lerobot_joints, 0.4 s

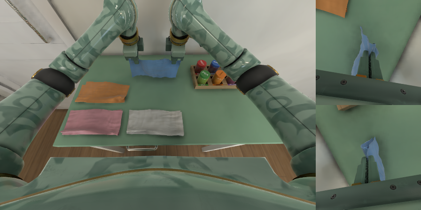R joints 77 14 -56 89 103 -138 20, 577 -76 945, 25 -1 -97, -97 2 -25, 3. L joints 75 17 -53 91 103 -139 16, 579 101 944, 25 0 -97, 97 -1 25, 2. Torso joints 268. Base. Head 0 62. Camera 160 0 1284, 47 0 -88, 0 -100 0
{"right_j1.pos": 76.6, "right_j2.pos": 14.3, "right_j3.pos": -55.6, "right_j4.pos": 88.6, "right_j5.pos": 102.8, "right_j6.pos": -138.3, "right_j7.pos": 20.1, "right_grip.pos": 3, "left_j1.pos": 74.9, "left_j2.pos": 17.3, "left_j3.pos": -53.1, "left_j4.pos": 90.5, "left_j5.pos": 103.0, "left_j6.pos": -138.7, "left_j7.pos": 16.2, "left_grip.pos": 2, "t1.pos": 268.3, "forward.pos": 0.0, "left.pos": 0.0, "turn_left.pos": 0.0, "pan.pos": 0.0, "tilt.pos": 61.9}

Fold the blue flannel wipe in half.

{"right_j1.pos": 71.1, "right_j2.pos": 17.6, "right_j3.pos": -56.7, "right_j4.pos": 100.7, "right_j5.pos": 98.0, "right_j6.pos": -138.1, "right_j7.pos": 24.6, "right_grip.pos": 2, "left_j1.pos": 70.0, "left_j2.pos": 21.2, "left_j3.pos": -55.0, "left_j4.pos": 102.3, "left_j5.pos": 98.1, "left_j6.pos": -137.0, "left_j7.pos": 21.1, "left_grip.pos": 0, "t1.pos": 267.8, "forward.pos": 0.0, "left.pos": 0.1, "turn_left.pos": 0.0, "pan.pos": 0.0, "tilt.pos": 61.9}
